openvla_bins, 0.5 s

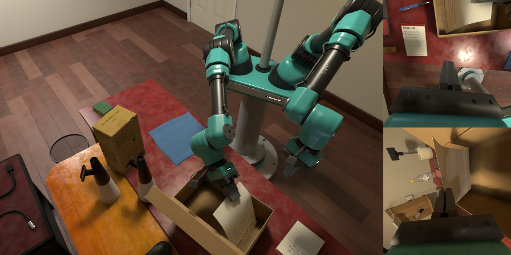R 132 218 835, 45 89 -9, -42 30 85, 2. L 307 137 819, -27 79 56, -57 -59 57, 0. Camera 934, -1 -68 -73

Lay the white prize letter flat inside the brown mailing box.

97 134 173 160 100 154 0 128 128 128 128 128 128 0
